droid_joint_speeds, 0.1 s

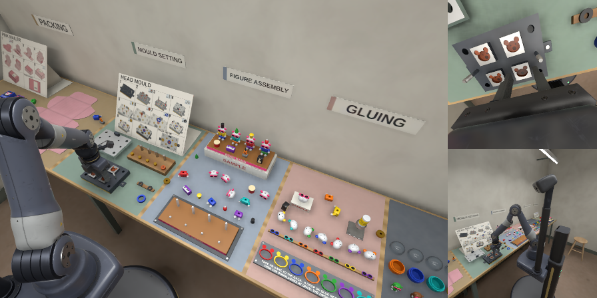R joints -32 39 100 0 42 33, 404 215 855, -1 0 -100, -3 -100 0, 44. Torso joints 491. Base. Camera 48 -525 1736, 61 29 -74, 43 -90 0

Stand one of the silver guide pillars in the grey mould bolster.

[0.10, -0.18, -0.25, 0.00, 0.43, -0.10, 0.60, -0.001, 0.000, 0.000, 0.00]
